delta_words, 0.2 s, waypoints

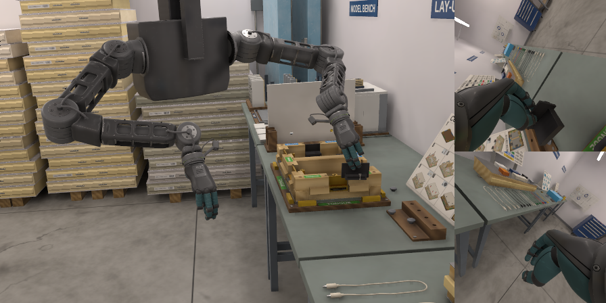R -83 533 1154, 0 100 0, 34 0 -94, 20, tips 15 29 124, 23 65 126, 6 64 125, -10 40 66. L 371 477 1329, 40 92 -4, 11 0 99, 0, tips 16 -38 124, 24 -53 125, 6 -53 125, -10 -43 56. Base. Camera 657, -2 30 95, 100 6 0

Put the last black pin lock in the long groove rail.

R right 0 close 1t500500499m500501499r500500500 L right 15 away 31 ccw 16 open 1t502483493i497509496m499510495r500500500 B500500500
